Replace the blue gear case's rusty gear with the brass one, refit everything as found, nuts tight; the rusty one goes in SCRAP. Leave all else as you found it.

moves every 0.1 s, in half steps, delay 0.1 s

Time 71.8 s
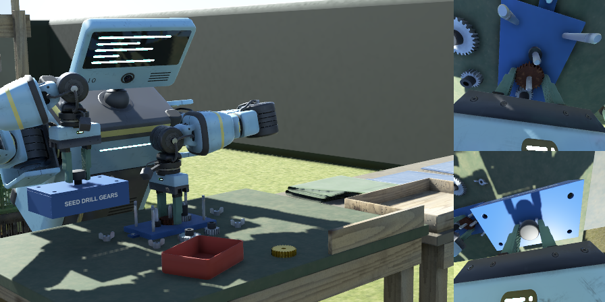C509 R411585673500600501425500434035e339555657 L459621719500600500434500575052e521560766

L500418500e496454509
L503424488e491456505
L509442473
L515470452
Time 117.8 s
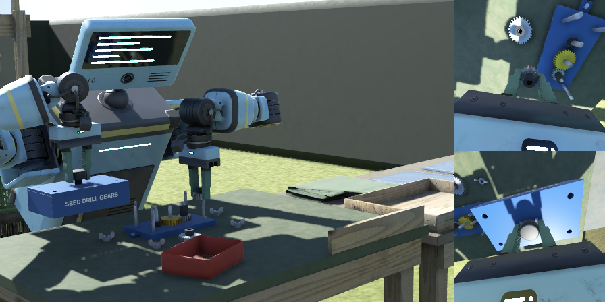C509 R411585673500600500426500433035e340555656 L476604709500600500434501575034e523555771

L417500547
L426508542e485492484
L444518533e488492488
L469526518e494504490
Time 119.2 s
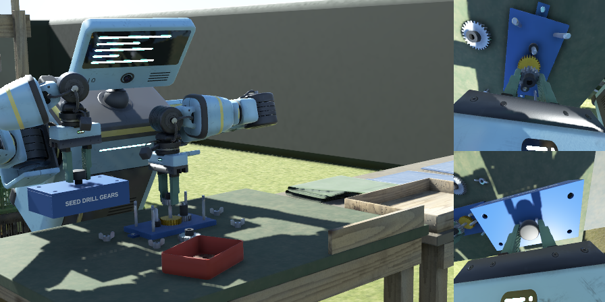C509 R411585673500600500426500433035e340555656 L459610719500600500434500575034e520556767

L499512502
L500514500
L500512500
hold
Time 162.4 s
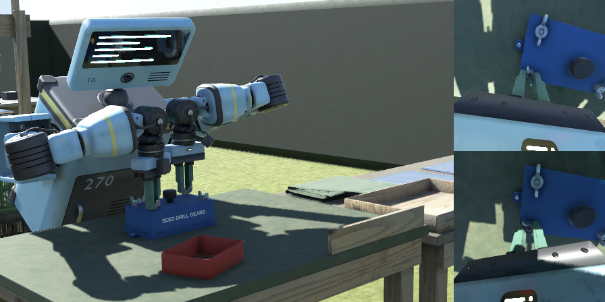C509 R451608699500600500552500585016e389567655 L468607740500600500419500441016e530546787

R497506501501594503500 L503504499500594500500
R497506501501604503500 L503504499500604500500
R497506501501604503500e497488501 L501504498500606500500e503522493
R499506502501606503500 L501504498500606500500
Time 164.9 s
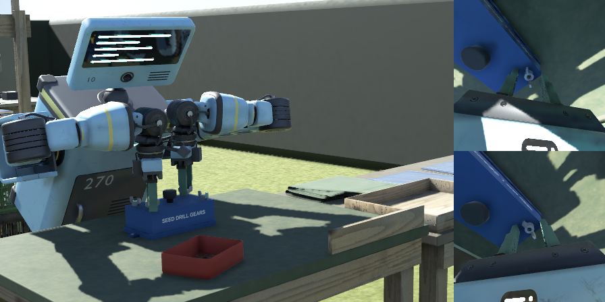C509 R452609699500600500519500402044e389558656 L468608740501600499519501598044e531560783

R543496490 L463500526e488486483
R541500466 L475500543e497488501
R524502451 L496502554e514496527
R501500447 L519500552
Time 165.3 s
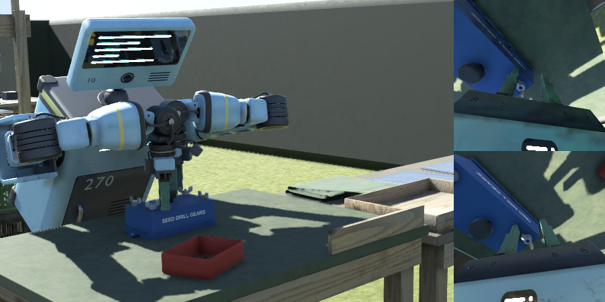C509 R460608695500600500519500402044e392559657 L461608747501600499519501598044e531558783

R476500457 L538500532
R457502475 L548502507502500501500
R448500488 L552500490
R448500502e453494491 L548500479
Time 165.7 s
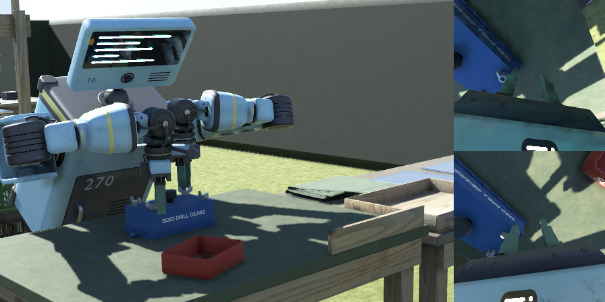C509 R456608688500600500519500402044e386560655 L468608752500600499519501598044e535560792

R459500520 L531500468e504506506
R474500536 L509500458e494498479
R495498542 L488498456e484492459
R515502543 L470502465e482492454
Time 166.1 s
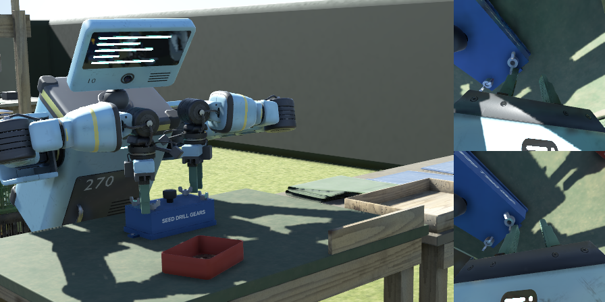C509 R447608692500600499519499402043e380558654 L475608745500600500520500598043e535562791

R535502533 L457500484e482490456
R548500516e551506514 L451500505
R547500494 L459500525
R537500474 L475500539
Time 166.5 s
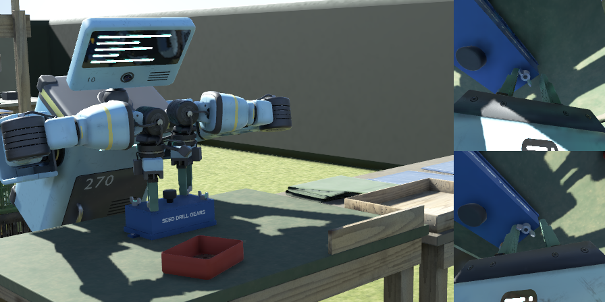C509 R455608698500600500520500402044e390558656 L466608743500600500519500598044e532560783

R518500458 L499500544
R498500454 L518502542
R474500463 L537502525
R457500479 L547500503
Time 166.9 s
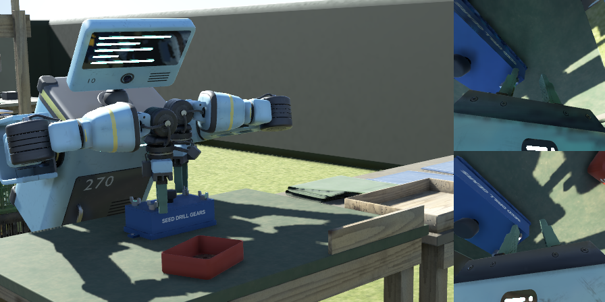C509 R458608690500600500519500402044e388559656 L466608751500600499519501598044e534560788

R451502496 L547500485
R454502513 L539500470e506502516
R471500533 L516500459
R492500545 L491500454
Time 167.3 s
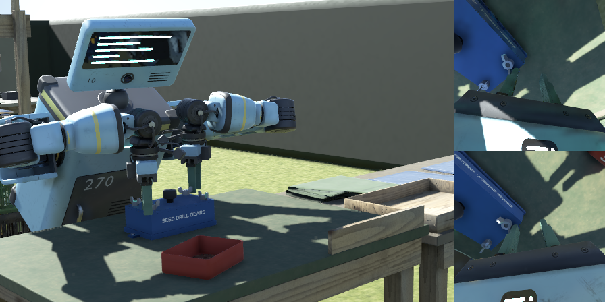C509 R447608690500600499519499402043e379560653 L475608747500600500519500598043e536562794

R515500543e537488511 L471500468
R537500529 L455500487
R548500515 L450500507
R549500499 L455500520
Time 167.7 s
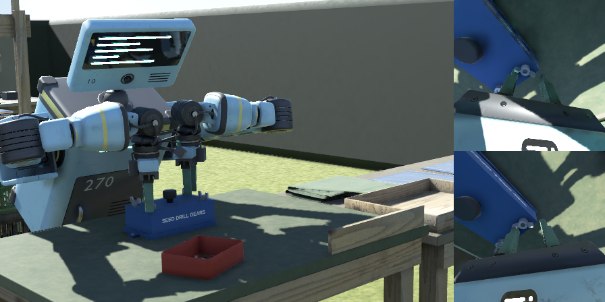C509 R452608697500600499519499402044e388558656 L468608742501600500519500598044e532561784

R537500478 L474500536
R520500459 L496500545
R497500456 L519500538
R474500463 L539500525e521504553
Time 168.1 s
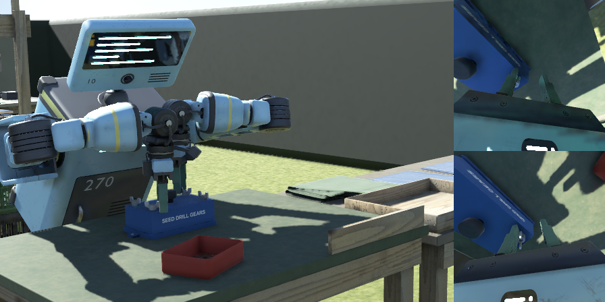C509 R458608692500600500519500402044e389560656 L464608749500600499519501598044e533561787

R456500476 L548502507e521506553
R452500490 L549502490e514506540
R456502512 L536500471e506508512
R471502533 L515500456e495504482
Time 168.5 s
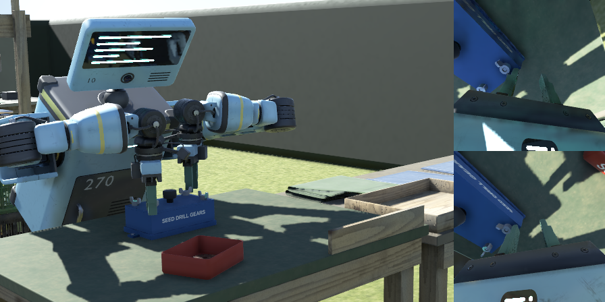C509 R449608688500600500519499402044e379560653 L474608750500600500519500598044e537562795

R491500542 L490500455
R511500545 L473500465
R533500534 L458500482
R547500518 L453500501
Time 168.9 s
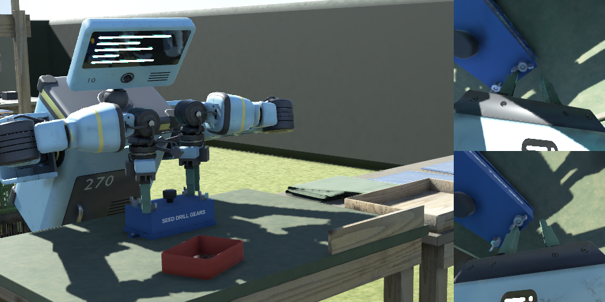C509 R448609696500600499519499402044e383559654 L472609742500600500519500598044e534562788

R546500502 L457500515
R532500493e519494507 L473500520
R495500502 L504500497
R464498516 L528500474
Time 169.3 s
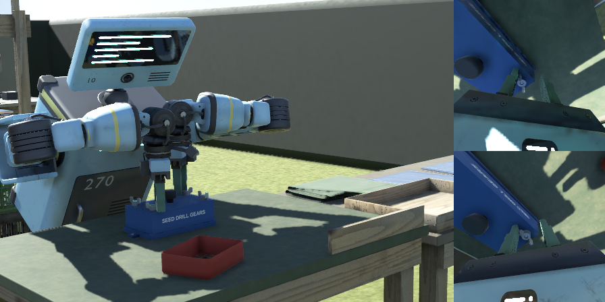C509 R456609697500600500519500402044e390558656 L464608744501600499519500598044e531561783

R467500513 L526500475
hold
hold
R500500500502500501460 L500500500500500500460
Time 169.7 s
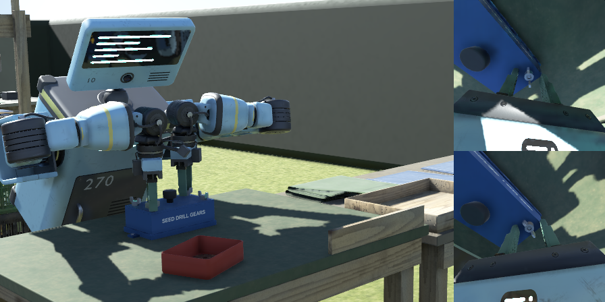C509 R451609699500600500519499402044e387558656 L468608740500600500519500598044e532562784

R499500502500500500460 L500500500500500500460
R500500500500500500460 L500500500500500500463
R500500500500500500472
hold
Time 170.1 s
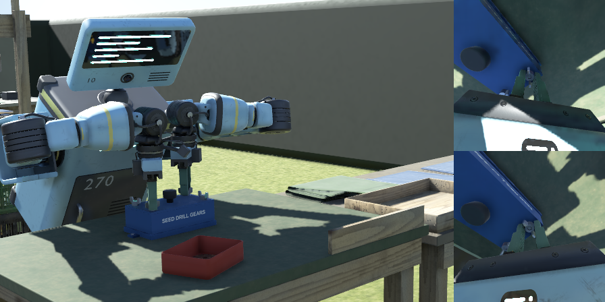C509 R451609699500600500519500402016e387558656 L468608740500600500519500598016e532562784

hold
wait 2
R500498500500520500500 L499500502500520500500
R500498500500542500500 L500500500500542500500
R500498500499564502500 L500500500500566500500e499506497
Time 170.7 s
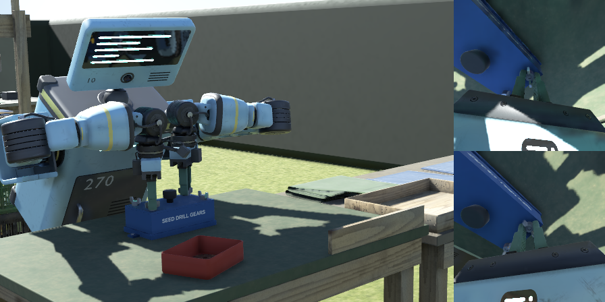C509 R451609699500600500509500400016e387558656 L468608740500600499529500596016e532562783

R500498500499582502500e500482504 L502500501500582500500
R500498500500590500500 L502500501500590500500
R500498500500590500500 L501500503501590498500
R500498500502576501500 L501500503501576498500
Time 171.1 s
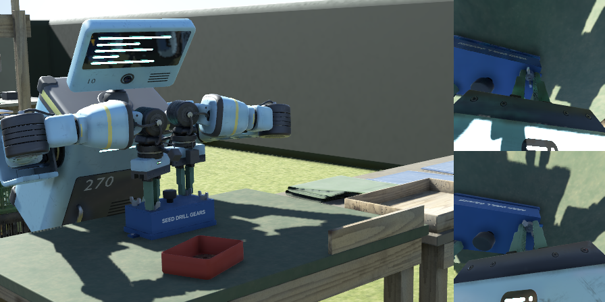C509 R451609699500600500443500418016e386555656 L468608740500600499584500555016e532566783

R500498500502562501500 L501500503503562499500e499504497
R500498500499552502500 L502500501503552499500
R500498500499542502500 L502500501500542500500
R500498500500524500500 L502500501500526500500
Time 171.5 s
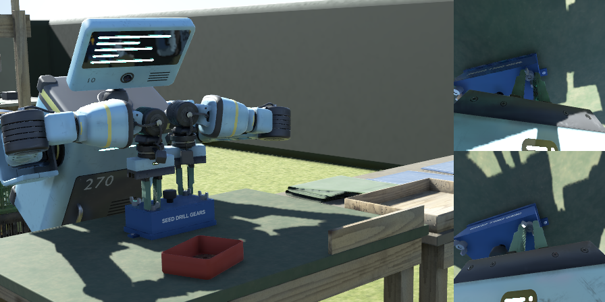C509 R451609699500600500417500444017e386554656 L468608740500600499598500520017e532567782

hold
R500498500500506500500
hold
hold
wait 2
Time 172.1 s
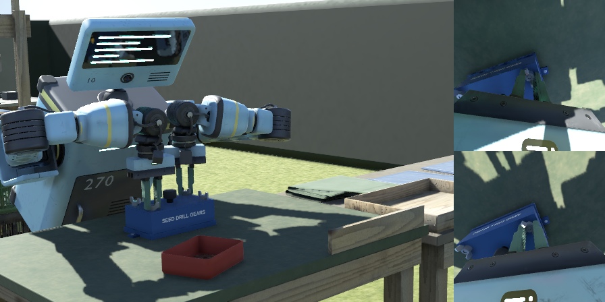C509 R451609699500600500415500447017e386554656 L468608740500600499599500517017e532568782

R500498500500504500515 L502500501501504498514
hold
hold
L500498500
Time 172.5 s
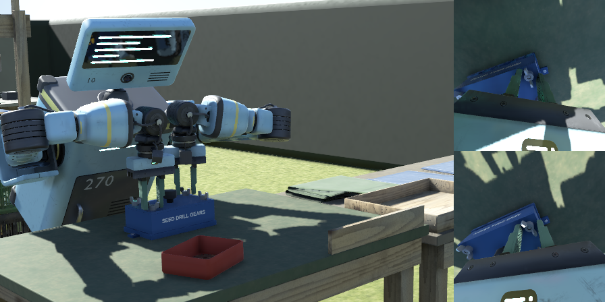C509 R451608699500600500415500448032e386553656 L468608740500600500599500515031e532568782

R500500500500500500504 L498498499500500500505
hold
hold
hold
R500494500 L500494500
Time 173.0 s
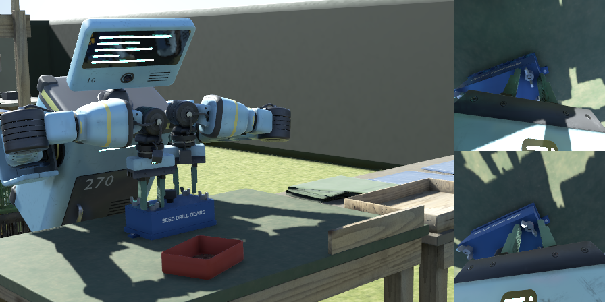C509 R451608699500600500414500448036e386553656 L468608740500600500599500515036e532567782

R500480500 L500480500
R497458501500498500500e493474505 L504462502500498500500e497464510
R491436500500496500500e488464507 L506442505500496500500e499436520
R476428495500482500540e474470503 L516432512500484500540e503438530
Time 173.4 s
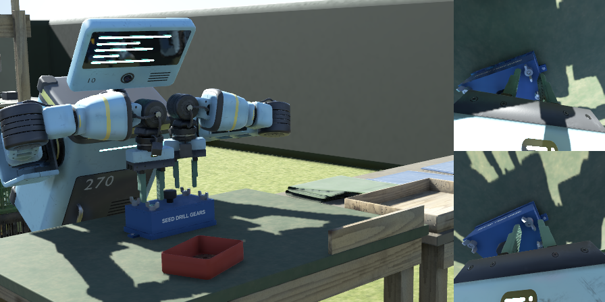C509 R451602699500600500415500447036e386551657 L469602740500600500599500516036e532564782

R456432490500462500540e457480497 L532432522500466500540e510454545
R436446485500448500540e440492491 L549444532500450500540e519470567
R420458481500442500540e424504488 L564454542500442500540e523478585
R414466481500440500536e418508489 L565464545500438500540
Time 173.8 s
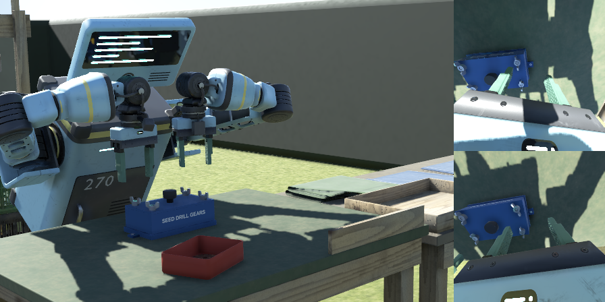C509 R437587696500600500439500421089e372546656 L479588747500600499587500549080e535552798

R418472480500440500500 L560472540500436500530
R434480484500438500500 L547480532500438500500
R456486490500438500500 L532486520500438500500
R474492494499446502500 L519492511500446500500
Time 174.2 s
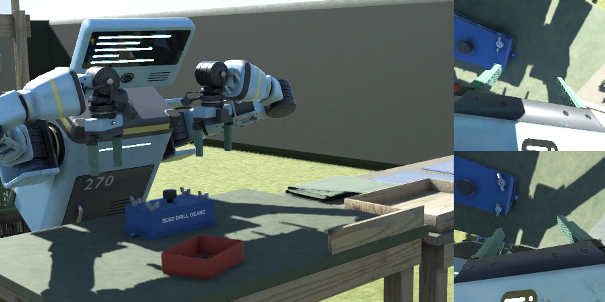C509 R423582693501600500481500402110e359550654 L490583754500600499555501584110e537550812

R488498497499460502500 L509498504500460500500e497490514
R496500498502476501500 L504500502500476500500e497490507
R498500499502490501500 L502498501500490500500
hold
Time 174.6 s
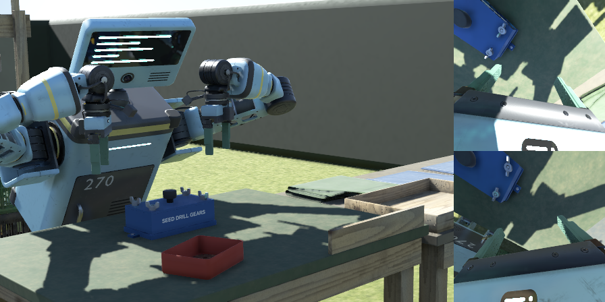C509 R421582692500600500502500400110e358551654 L491582755500600499536501593110e537549814

L500500500
hold
hold
hold
